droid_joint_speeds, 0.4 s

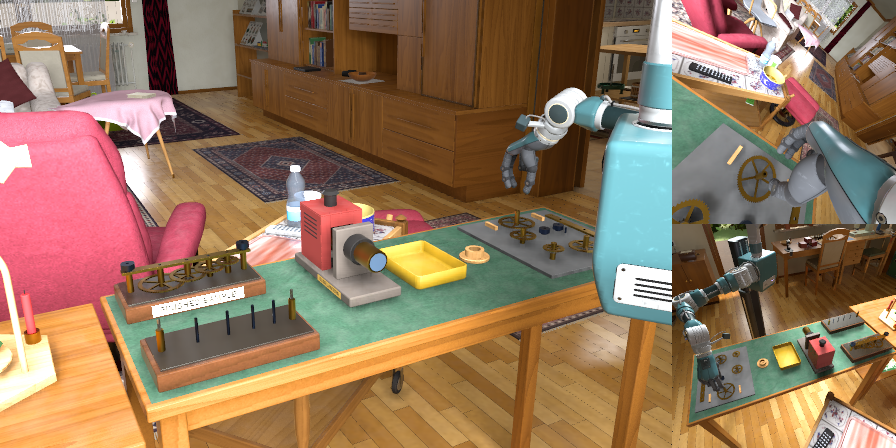R joints 108 115 -102 97 70 -60 23, 335 -651 108, 1 1 -100, 80 -61 1, 37, tips 15 21 124, 24 73 125, 6 73 125, -10 40 66, -22 39 59. Torso joints 599. Base. Camera 62 881 553, 41 -85 -34, -90 -44 -1

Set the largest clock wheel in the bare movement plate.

[-0.05, 0.01, -0.17, 0.00, -0.05, 0.21, 0.07, 0.61, 0.000, 0.000, 0.000, 0.000, 0.000, 0.000, 0.000, 0.000, 0.000, 0.000, 0.000, 0.000, 0.000, 0.000, 0.000, 0.000, 0.000, 0.000, 0.000]
